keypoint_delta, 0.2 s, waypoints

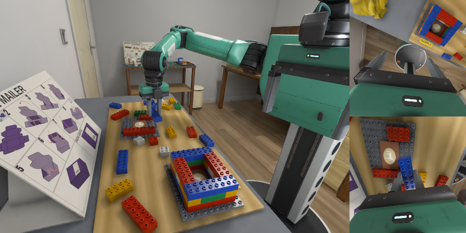R -78 296 675, -2 100 4, 90 -1 44, 30. L 230 129 289, 0 100 0, -51 0 86, 110. Base. Camera 389, 1 42 91, 100 -3 0

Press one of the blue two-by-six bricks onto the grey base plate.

R483505520527500519475500486 L500500500 B500500500
